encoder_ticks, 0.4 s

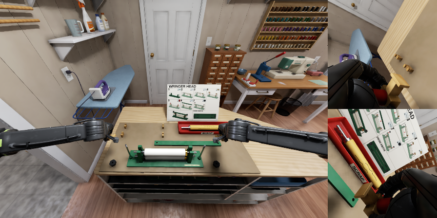R joints 98 66 -118 124 37 -72 67, 484 -312 187, 0 -34 -94, 100 -1 0, 26, tips 13 19 104, 20 58 105, 5 58 105, -9 35 47, -19 35 42. L joints 97 65 -117 124 36 -73 68, 484 302 186, 1 34 -94, -100 0 -1, 26, tips 12 -18 104, 19 -57 105, 5 -56 105, -9 -35 47, -18 -35 43. Torso joints 809. Base. Camera 137 1 669, 76 1 -65, 1 -100 0
3165,2802,705,3460,2468,1232,2813,26,13,19,104,20,58,105,5,58,105,-9,35,47,-19,35,42,3150,2789,716,3464,2461,1223,2821,26,12,-18,104,19,-57,105,5,-56,105,-9,-35,47,-18,-35,43,809,0,0,2048

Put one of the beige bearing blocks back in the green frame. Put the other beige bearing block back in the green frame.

3235,2585,651,3534,2538,1103,3031,11,15,45,95,19,44,101,4,45,100,-9,36,47,-18,35,42,3243,2559,642,3530,2547,1103,3050,11,15,-44,96,18,-44,101,5,-43,100,-9,-36,46,-18,-35,43,809,0,0,2048
